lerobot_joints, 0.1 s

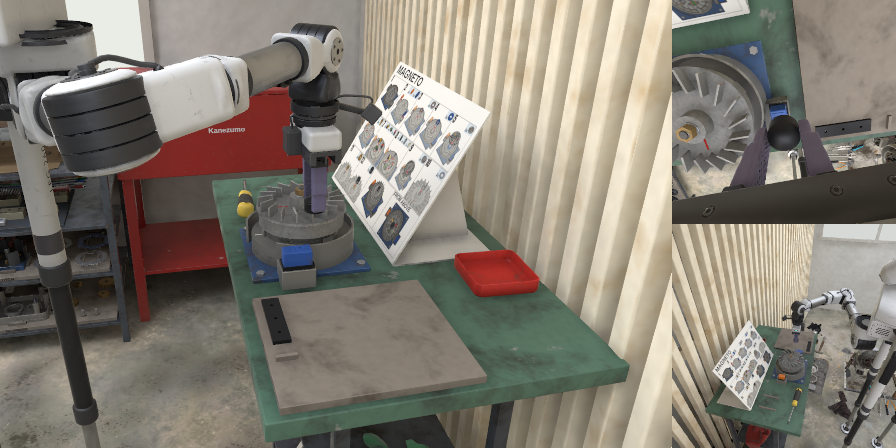R joints 65 99 -81 128 -77 92 46, 612 0 141, 0 0 -100, 31 -95 1, 32. Torso joints 663. Base. Camera 636 -888 519, 1 90 -43, 100 0 2
{"j1.pos": 65.0, "j2.pos": 99.5, "j3.pos": -80.5, "j4.pos": 127.8, "j5.pos": -77.0, "j6.pos": 91.7, "j7.pos": 45.5, "grip.pos": 29, "t1.pos": 662.7, "forward.pos": 0.0, "left.pos": 0.0, "turn_left.pos": 0.0}

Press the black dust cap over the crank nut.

{"j1.pos": 58.0, "j2.pos": 101.4, "j3.pos": -79.9, "j4.pos": 128.8, "j5.pos": -75.0, "j6.pos": 90.5, "j7.pos": 53.7, "grip.pos": 1, "t1.pos": 662.7, "forward.pos": 0.0, "left.pos": 0.1, "turn_left.pos": 0.0}
